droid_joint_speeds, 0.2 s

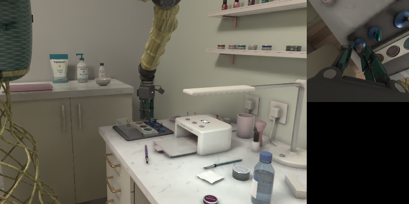R joints 89 18 54 94 86 53 128, 691 12 47, 0 0 -100, -77 -64 0, 32. Torso joints 799. Camera 126 -1118 394, 46 86 -22, 88 -47 1

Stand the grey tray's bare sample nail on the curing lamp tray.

[-0.01, -0.01, 0.00, -0.02, 0.01, 0.00, -0.01, 0.93, 0.000]
